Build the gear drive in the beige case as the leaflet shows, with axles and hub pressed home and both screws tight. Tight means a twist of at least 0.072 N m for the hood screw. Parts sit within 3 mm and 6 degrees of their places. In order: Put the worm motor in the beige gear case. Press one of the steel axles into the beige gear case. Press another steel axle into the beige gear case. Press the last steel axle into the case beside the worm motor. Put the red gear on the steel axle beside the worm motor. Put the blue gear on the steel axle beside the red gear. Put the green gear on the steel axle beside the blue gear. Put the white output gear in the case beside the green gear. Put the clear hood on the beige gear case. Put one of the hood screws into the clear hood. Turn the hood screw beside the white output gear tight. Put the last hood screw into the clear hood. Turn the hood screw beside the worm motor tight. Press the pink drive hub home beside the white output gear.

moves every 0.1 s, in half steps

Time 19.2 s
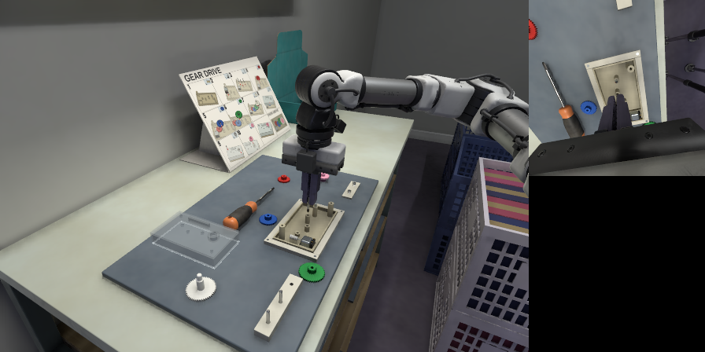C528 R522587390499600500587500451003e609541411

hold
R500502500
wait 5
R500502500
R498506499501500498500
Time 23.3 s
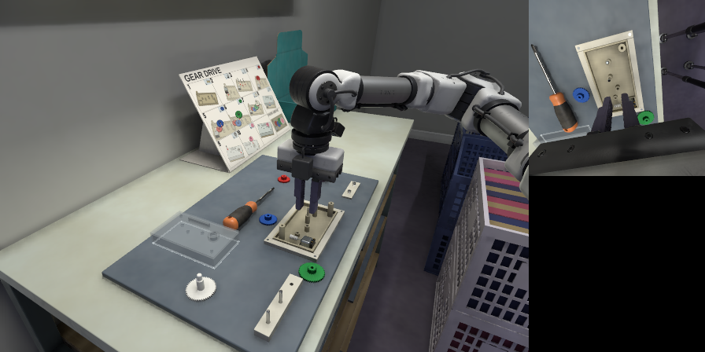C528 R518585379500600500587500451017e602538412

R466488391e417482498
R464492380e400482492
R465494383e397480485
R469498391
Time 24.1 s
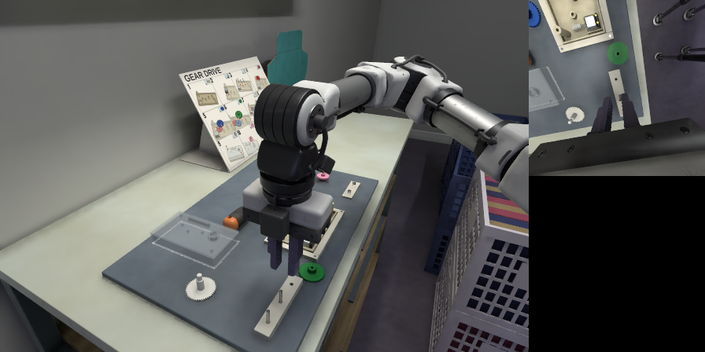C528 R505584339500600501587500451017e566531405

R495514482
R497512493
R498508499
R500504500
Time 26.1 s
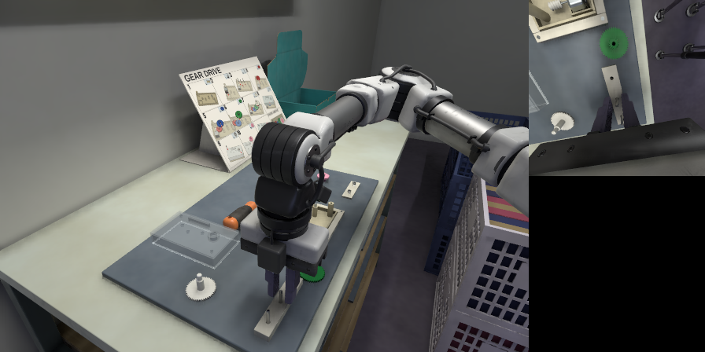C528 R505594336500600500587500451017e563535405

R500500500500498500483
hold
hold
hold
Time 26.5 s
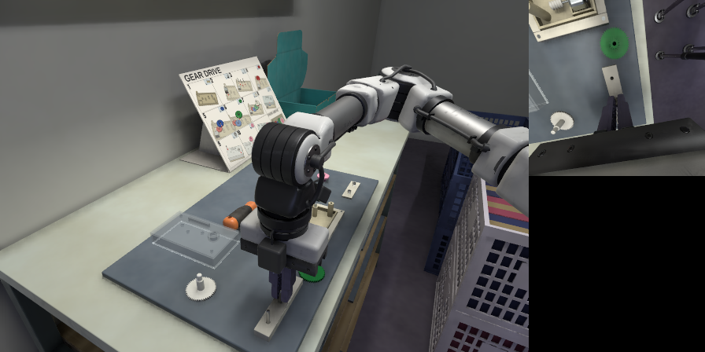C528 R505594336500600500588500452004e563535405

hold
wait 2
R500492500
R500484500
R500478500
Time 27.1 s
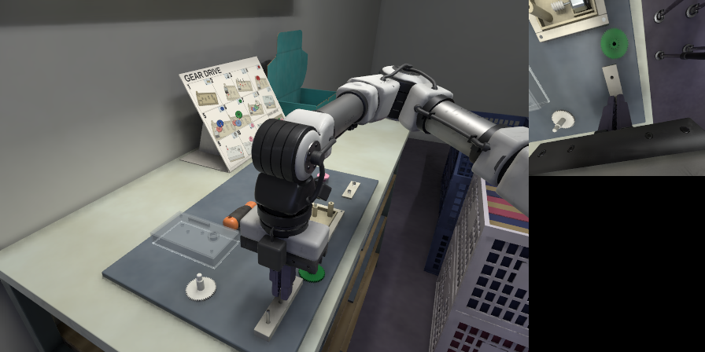C528 R505593336500600500588500452003e563534405

R501476503
R502476511
R506476520
R512478537
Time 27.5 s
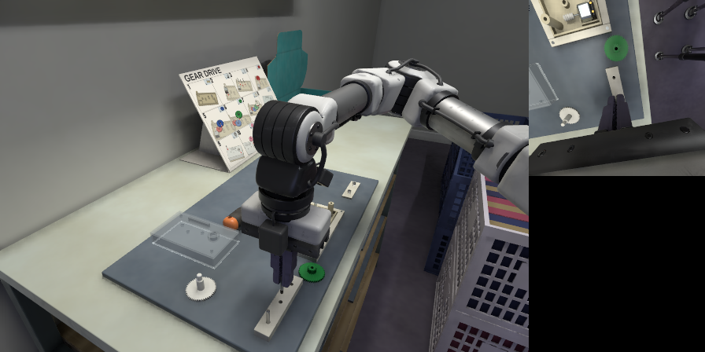C528 R505588337500600500588500452003e566532406

R517480554
R524482573
R528482588
R532486600
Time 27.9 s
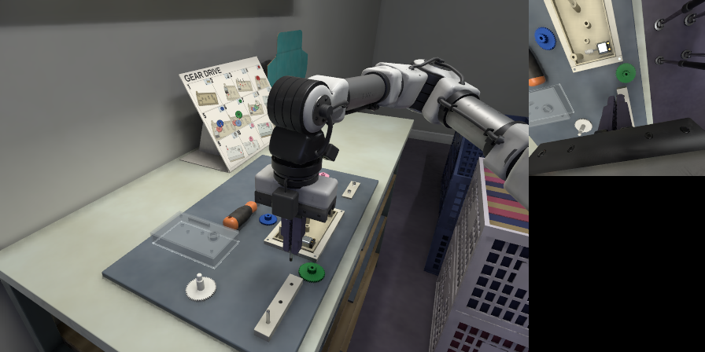C528 R509584350500600500588500452003e581533410

R534488604
R531492597
R528496588
R524502573e554520502
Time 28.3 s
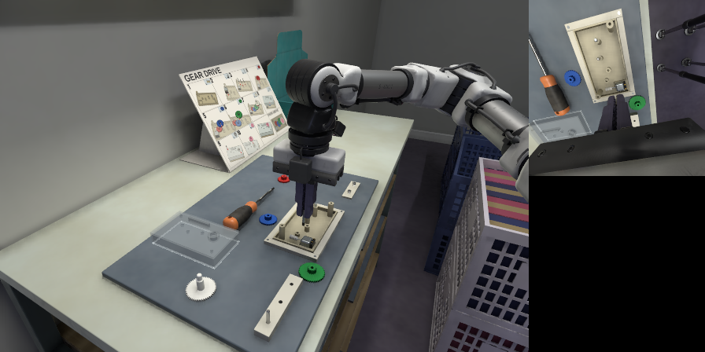C528 R517581373500600500588500452003e599536411

R517506557
R511512538
R506516523
R503524509
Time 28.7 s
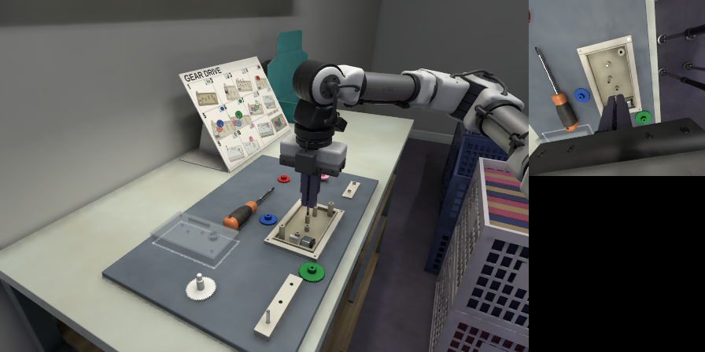C528 R520583382500600500588500452003e605539412

R502528501
R498524499
R500514500
R500506500
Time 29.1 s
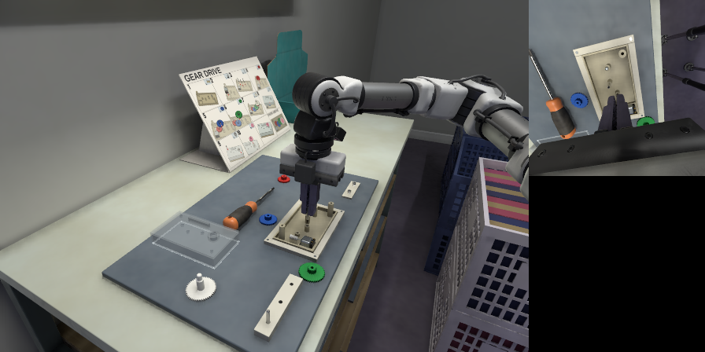C528 R520588383500600500588500452003e605541412

R500502500
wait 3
R500500500
hold
hold
R500502500
R500504500501500503500
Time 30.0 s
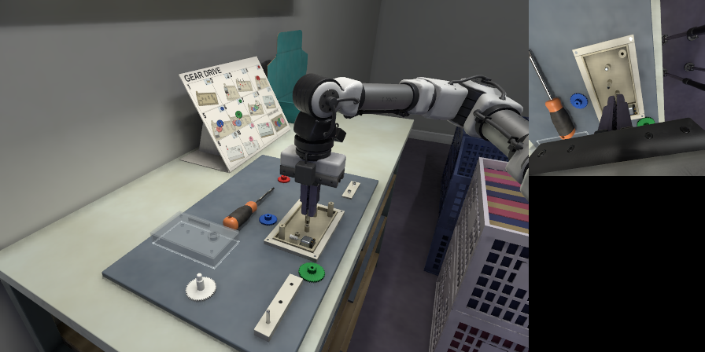C528 R520589383500600500588500452003e605542412

R499508497
R499510497
R500512500
R500512500
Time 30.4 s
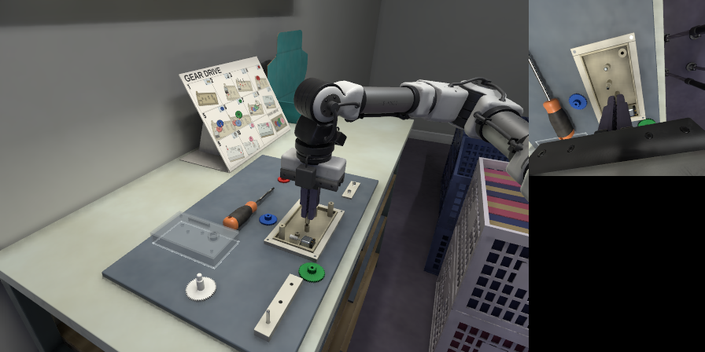C528 R520591383499600501588501452003e606543412

R500512500
R500510500
R500510500
R500512500
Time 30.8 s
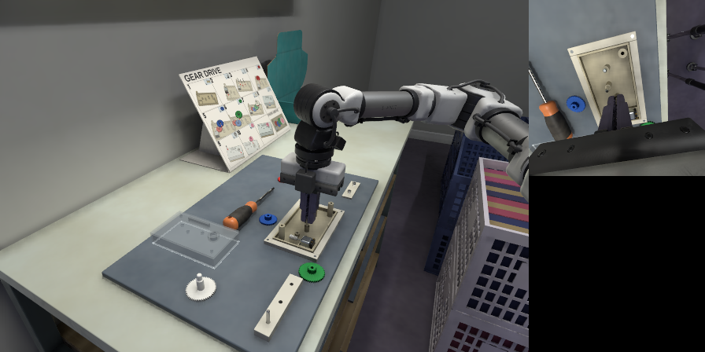C528 R520593383499600501588501452003e606544412

R500512500
R500516500
hold
R500510500
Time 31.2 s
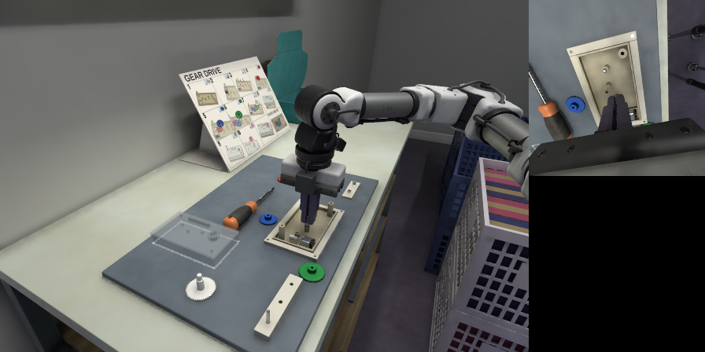C528 R520594383499600501588502452003e606544412

R500506500
R500502500
R500500500
hold
hold
R500500500500500500514
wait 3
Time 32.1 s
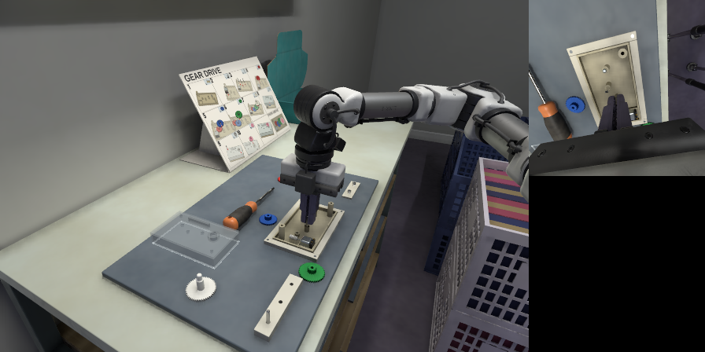C528 R520594383499600501588501452003e606544412

hold
hold
R500492500
R500478500
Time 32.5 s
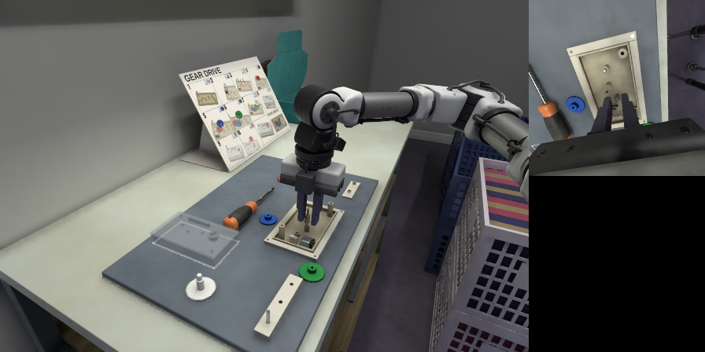C528 R520593383499600501588501452017e606544412

R498470496
R496472488
R492478473
R484482458
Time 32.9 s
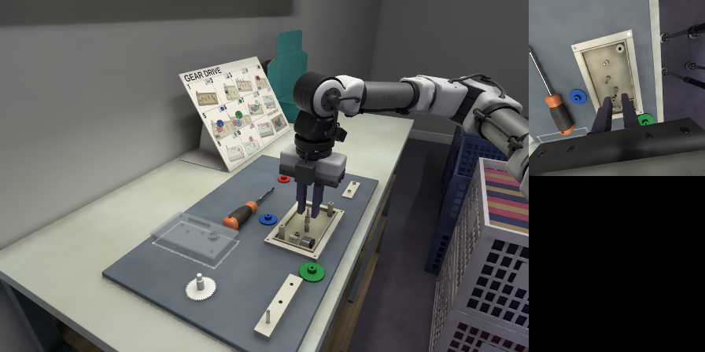C528 R519587380499600501588501452017e604540412

R478486440
R472486422
R469488410498502499500
R466490403
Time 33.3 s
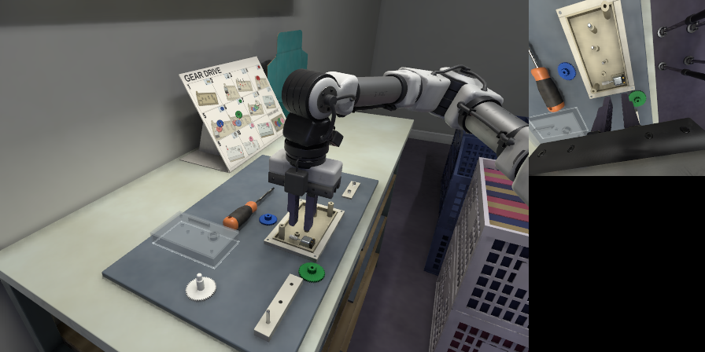C528 R514584367499600501588501452017e591536411

R465492400
R465494398
R464498402e400488470
R469502410
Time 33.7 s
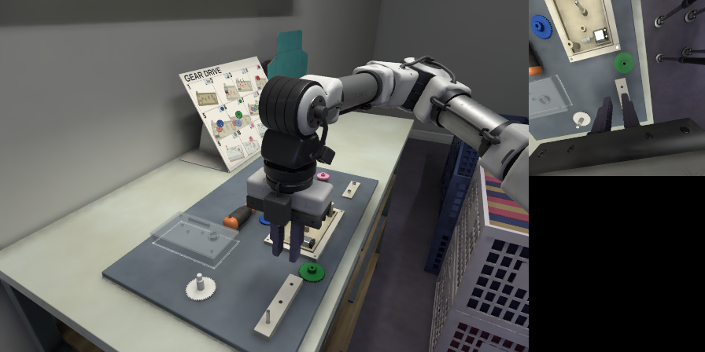C528 R506583343499600500587501451017e570531407

R474506423498500499500
R479508438
R484510456500500500500
R490514472
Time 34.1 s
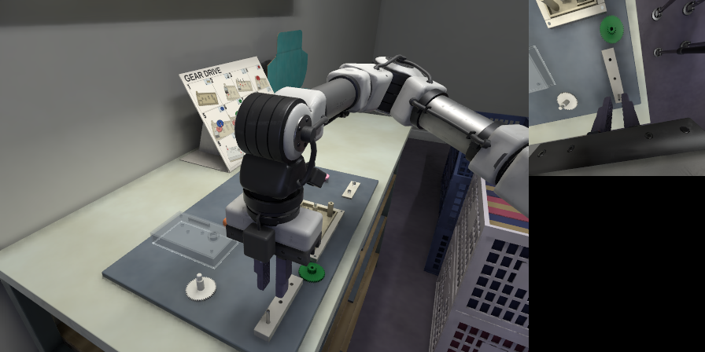C528 R501584330500600500587500451017e556530401

R495514485
R497510493
R498506499
R500504500
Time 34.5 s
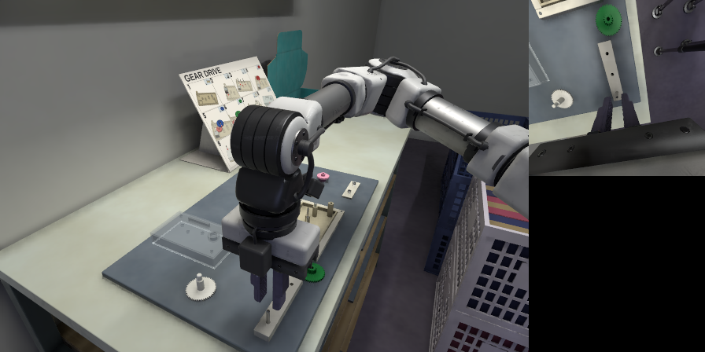C528 R500587327500600500587500451017e554531400

hold
R500502500
hold
hold
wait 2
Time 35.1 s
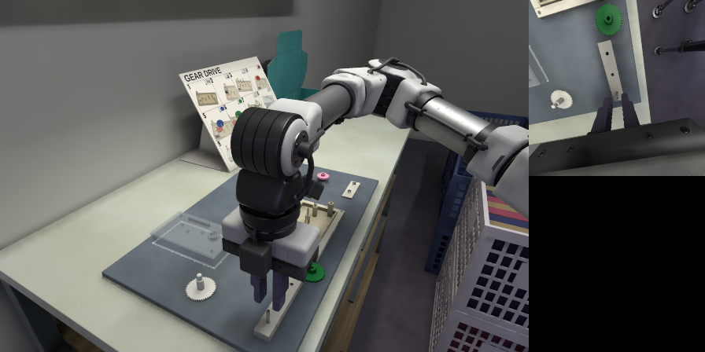C528 R500587327500600500587500451017e554531400

R500510500
R500520500
R500526500
R500526500
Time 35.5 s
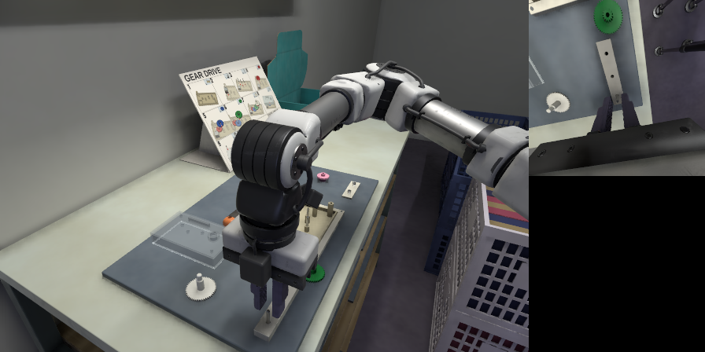C528 R500591327500600500587500451017e553532400

R500522500
R500516500
R500508500
hold
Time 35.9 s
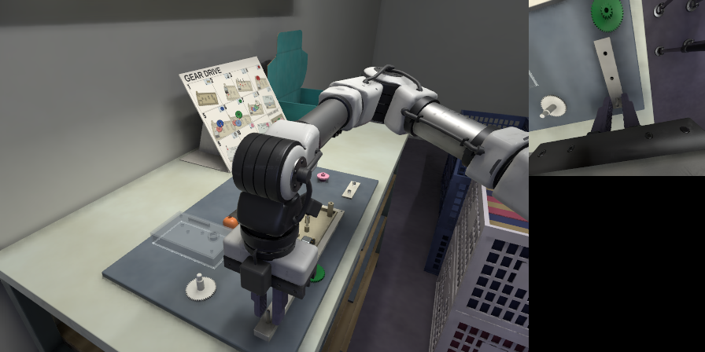C528 R500594327500600500587500451017e553534400

R500500500
hold
R500500500500500500483
hold
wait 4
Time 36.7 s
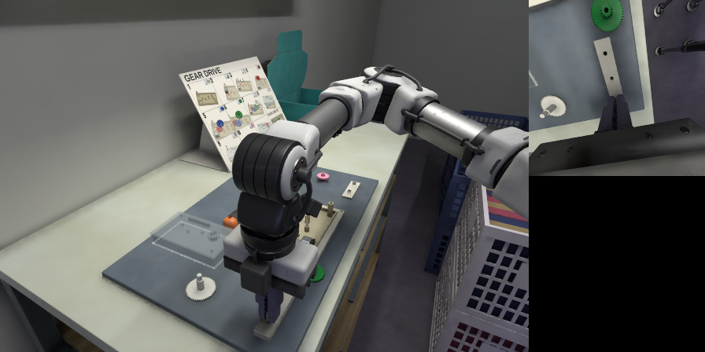C528 R500594327500600500587500451003e553534400

hold
R500492500
R500484500
R500478500
R501476503
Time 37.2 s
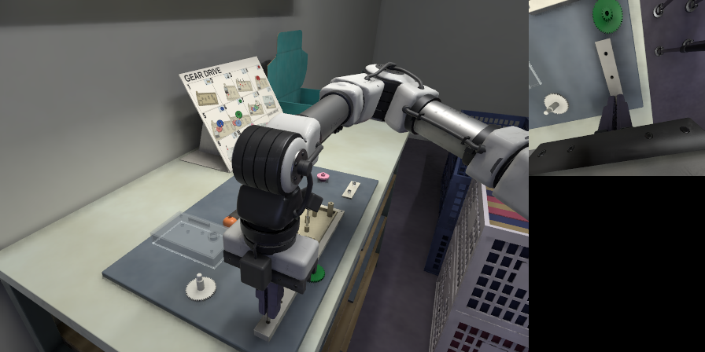C528 R500591327500600500587500451003e553533400

R502474511
R505474522
R511474541
R518478560
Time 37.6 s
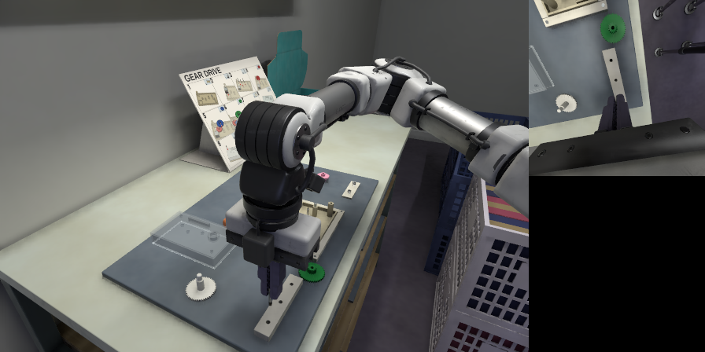C528 R501586332500600500587500451003e558531402

R524480580
R527482597
R530484611
R532488615
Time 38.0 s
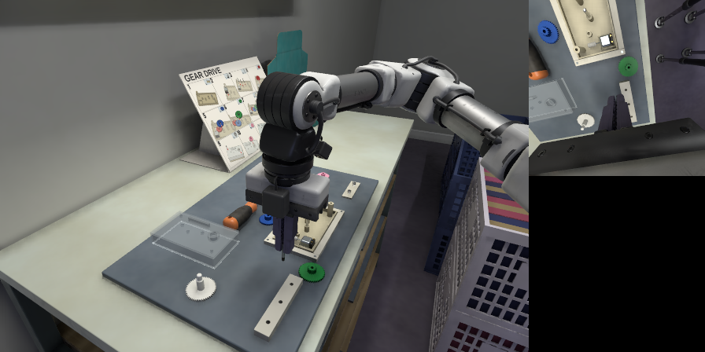C528 R506582349500600500587500451003e577532409

R531494609
R529498598
R523502582
R516508563
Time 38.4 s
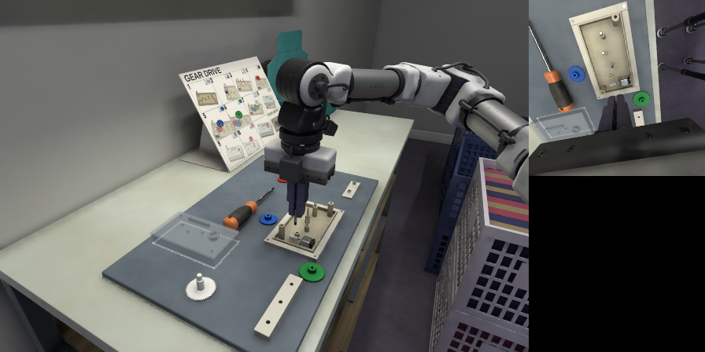C528 R513581373500600500587500451003e595535411

R511514541
R506520523
R502532511e509522504
R501540503e502528504
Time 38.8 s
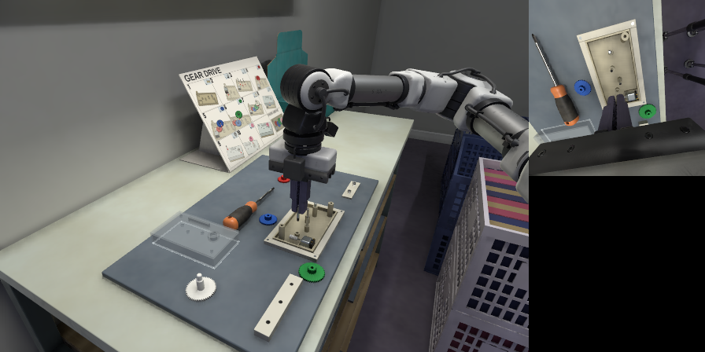C528 R515586379500600500587500451003e599539412

R500530500
R498514499
R500506500
R500504500
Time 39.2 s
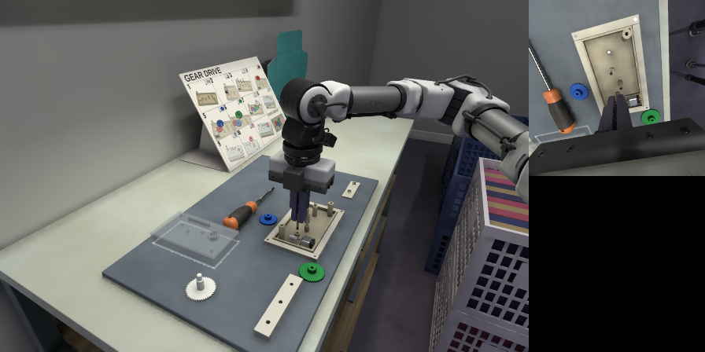C528 R515590379500600500587500451003e599542412

hold
hold
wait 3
R499502497
R499504497
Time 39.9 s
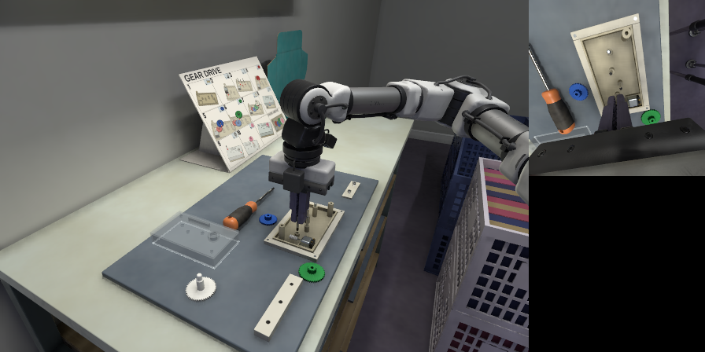C528 R515591379500600500587500451003e599542412

R499506497499500502500
R501508498
R500510500
R500512500
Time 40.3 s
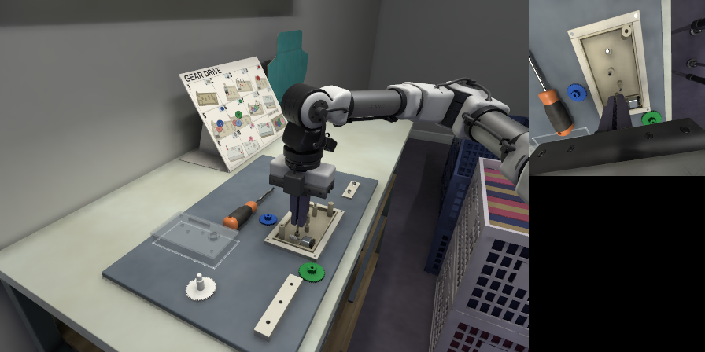C528 R515592379499600500587500451003e599543412

R498512499
R500510500
R500510500
R500514500
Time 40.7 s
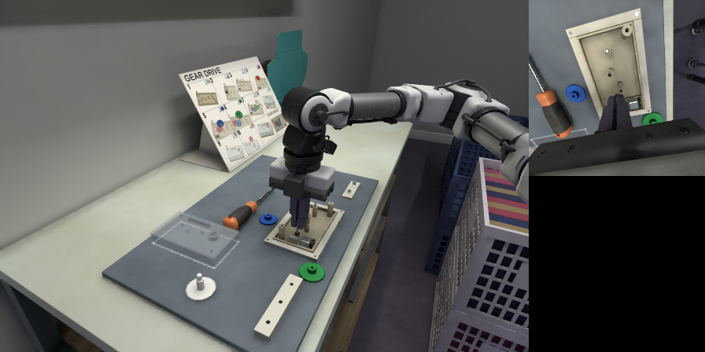C528 R515593379499600500587501451003e599544412

hold
R498508499
R500504500
R500500500
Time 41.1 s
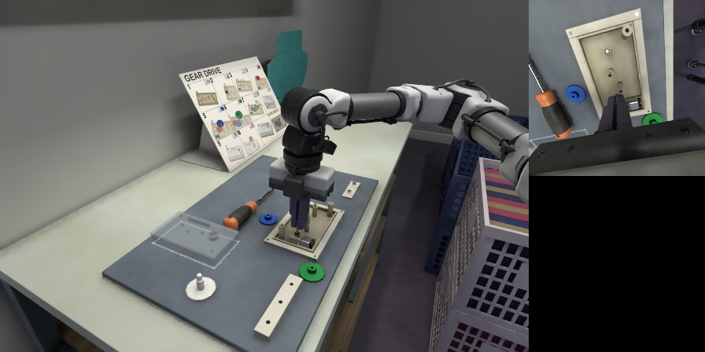C528 R515594379499600500587501451003e599543412

hold
hold
R498500499500500500521
hold
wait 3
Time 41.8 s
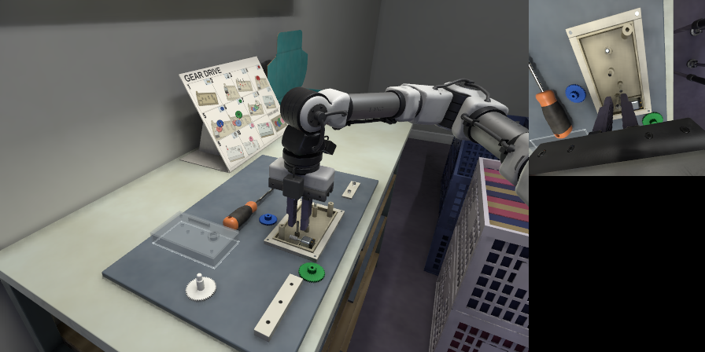C528 R515594379500600500587500451015e599543412

hold
hold
hold
R502490501
R502476501
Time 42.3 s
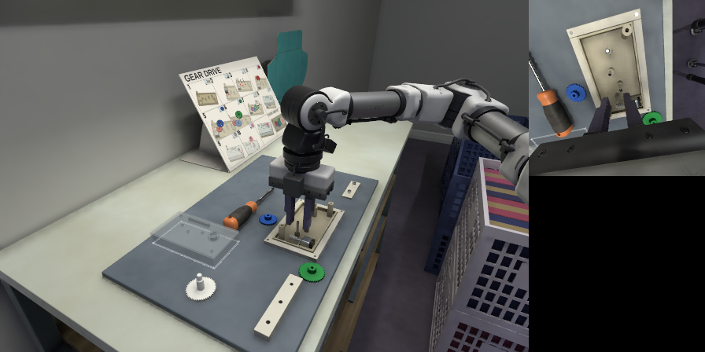C528 R515592379499600500587500451024e599543412

R501470506
R498474513
R498480528
R496484546
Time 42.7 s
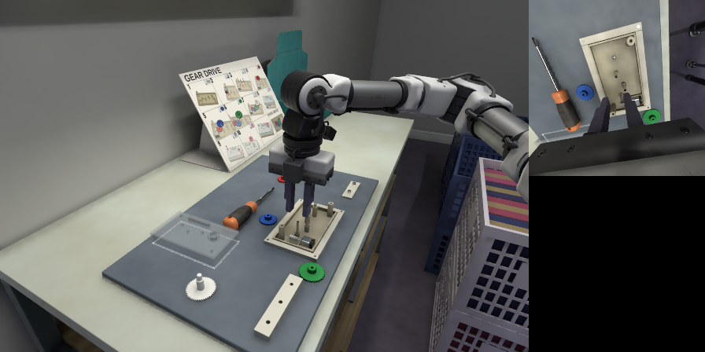C528 R515587383499600500587501451024e600540412

R494488563
R494490582
R494492597
R491496604
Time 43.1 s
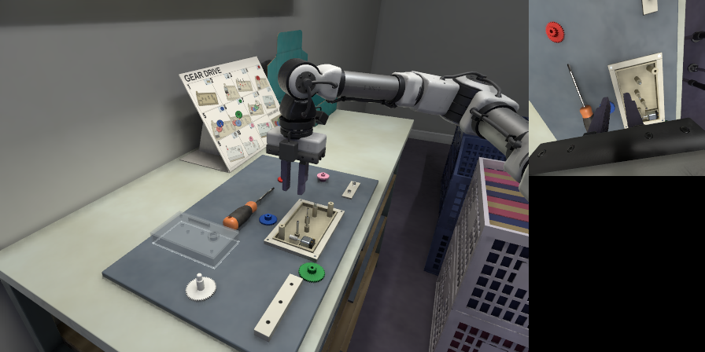C528 R514585401499600500587500451024e603540412

R490500606
R492502607501498498500
R491504604
R490506594
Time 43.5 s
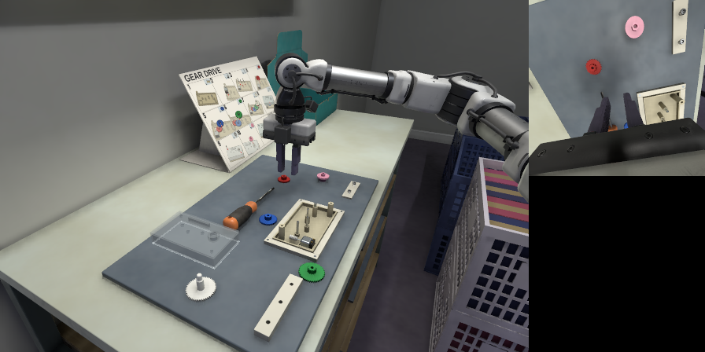C528 R512585421500600500588500452024e601541412

R492508581
R495512566
R495516547
R497516529
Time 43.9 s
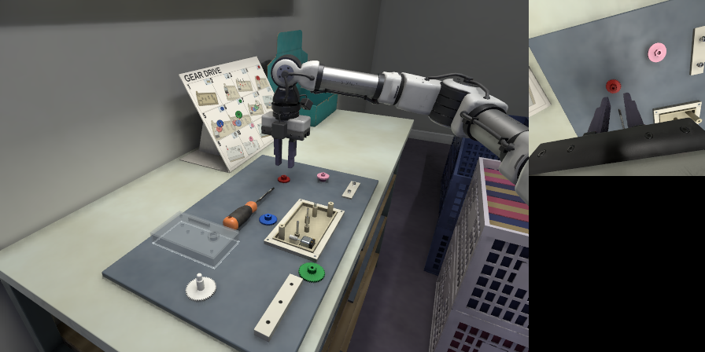C528 R511587436500600500588500452024e598542412

R499514516
R498512506
R499508502
R500504500
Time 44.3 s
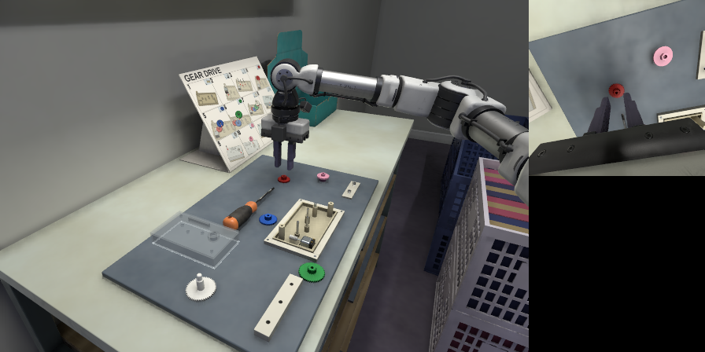C528 R511589438500600501588500452024e597543412

R500502500
hold
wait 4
R500512500
R500524500
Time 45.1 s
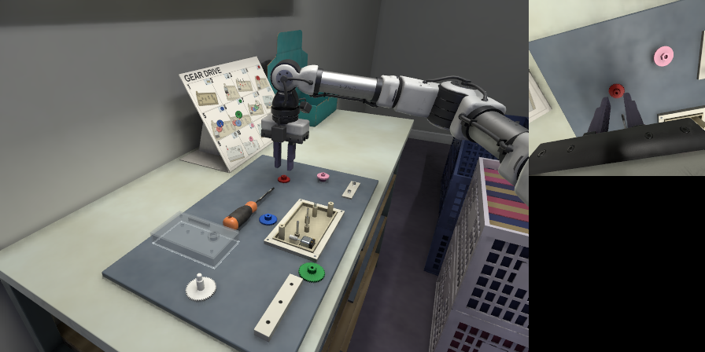C528 R511590438500600501588500452024e597543412

R500530500
R500530500
R500526500
R500518500
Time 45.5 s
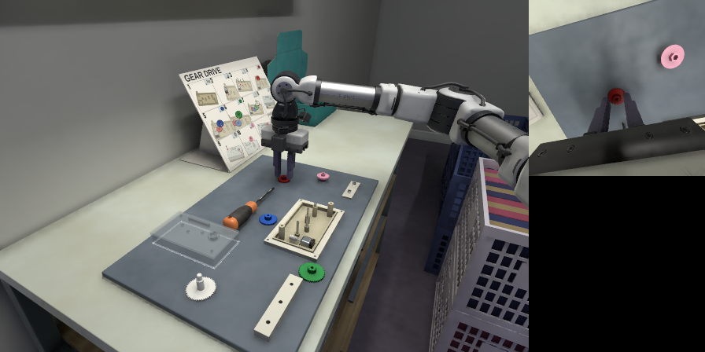C528 R511597438500600501588500452024e598546413

R500510500
hold
hold
hold
R500498500500500500476
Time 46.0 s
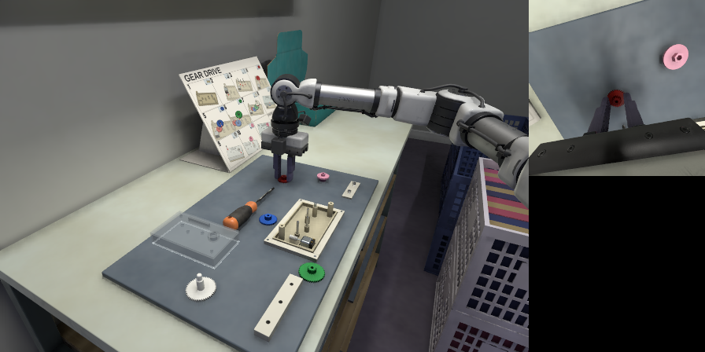C528 R511598438500600501588500452024e598547413

hold
hold
hold
hold
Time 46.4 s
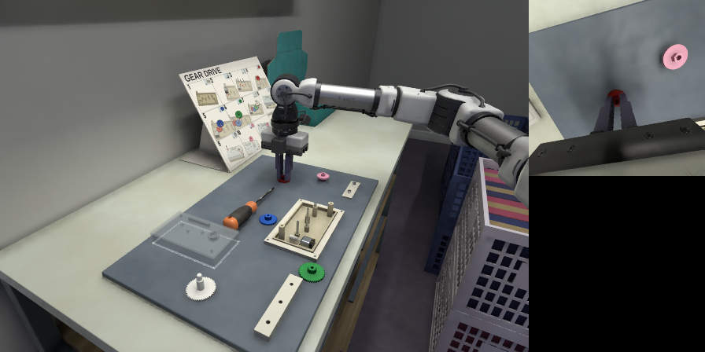C528 R511598438500600501588500452012e598547413

hold
R500496500
R500486500
R501478496
R502476487
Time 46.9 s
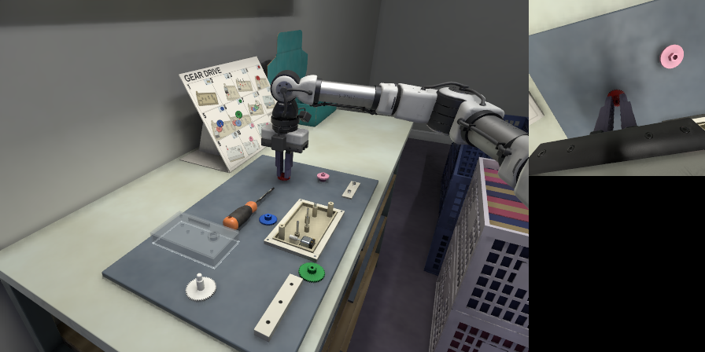C528 R511595438500600501588500452012e598546413

R503474473e507494500
R505474456500498500500
R505474434
R506476415500496500500
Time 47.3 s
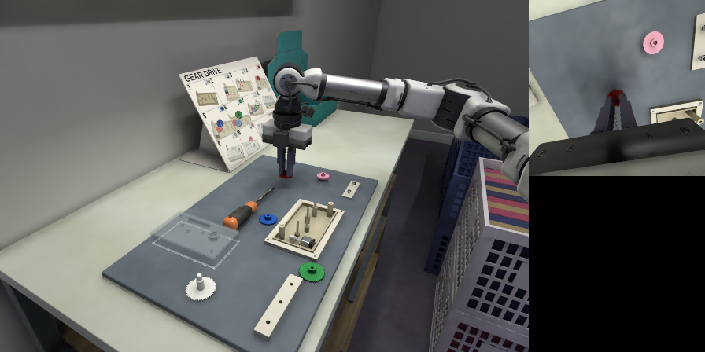C528 R512591430500600501588501453012e600544412

R506476403500496500500
R509478396500496500500
R508480393498496499500
R508484390498496499500
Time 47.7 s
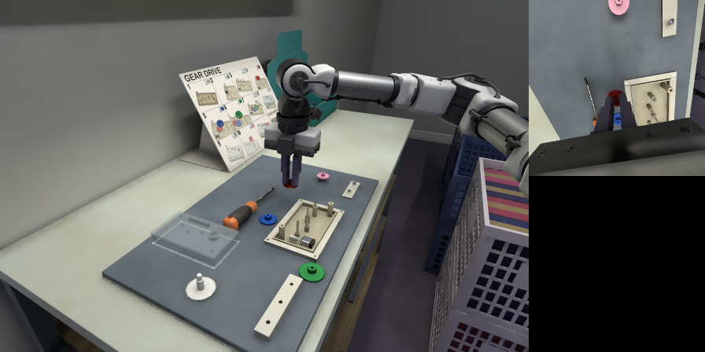C528 R513585407500600501589501455012e603541412

R507488395498496499500
R507492402498496499500
R506496415498496499500
R504502433500496500500
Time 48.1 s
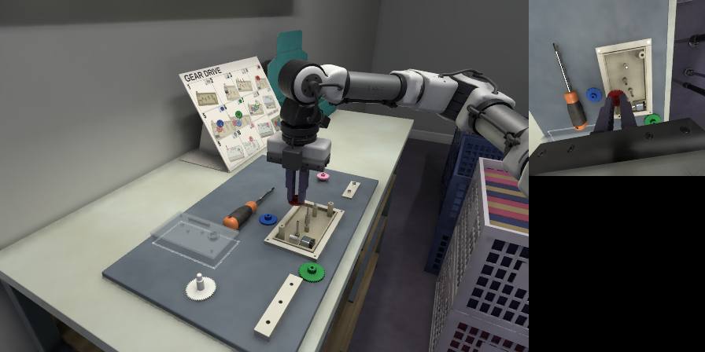C528 R514584386500600501591500458012e600539412

R503506452
R501512469
R501514484
R500512493
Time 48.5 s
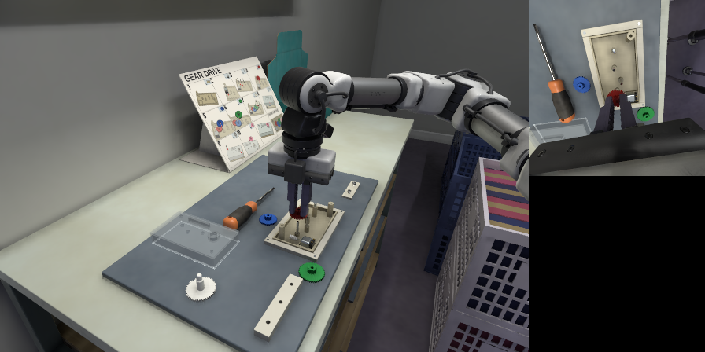C528 R515585379500600501591500459012e598539412

R501508498
R500506500
hold
hold
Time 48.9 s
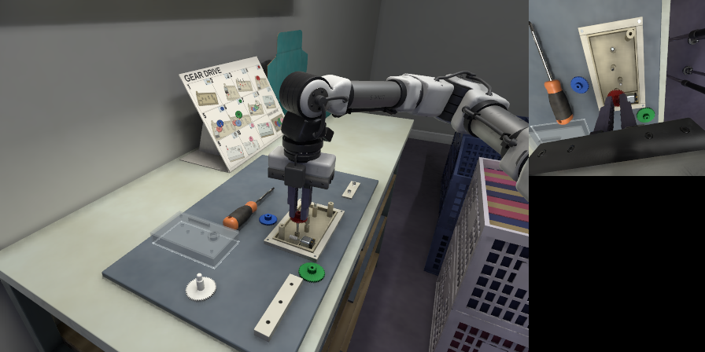C528 R515587378500600501591500459012e598540412

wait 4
R500502500
R498504499497500501500
R497508498
R498510499
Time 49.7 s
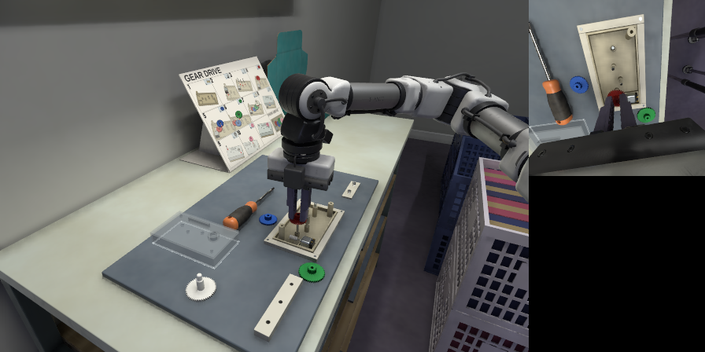C528 R514588378500600500591500459012e598541412

R500510500
R500510500
R500510500
R500510500
